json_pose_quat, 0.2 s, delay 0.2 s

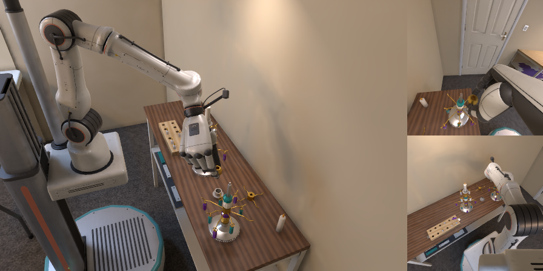R 466 -353 300, 34 -18 -92, -48 -88 -1, 15, tips 21 40 176, 22 89 178, 9 64 89, -15 60 80, -31 60 72. Base. Camera 170 -952 945, 30 74 -60, 93 -36 3
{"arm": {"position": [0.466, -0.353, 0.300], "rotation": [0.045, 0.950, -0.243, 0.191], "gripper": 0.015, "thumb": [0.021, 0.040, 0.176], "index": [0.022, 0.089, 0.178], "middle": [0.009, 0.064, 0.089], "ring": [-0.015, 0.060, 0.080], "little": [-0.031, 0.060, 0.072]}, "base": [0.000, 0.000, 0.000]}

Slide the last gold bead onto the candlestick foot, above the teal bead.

{"arm": {"position": [0.470, -0.375, 0.304], "rotation": [0.050, 0.948, -0.248, 0.193], "gripper": 0.001, "thumb": [0.022, 0.056, 0.172], "index": [0.024, 0.074, 0.174]}}
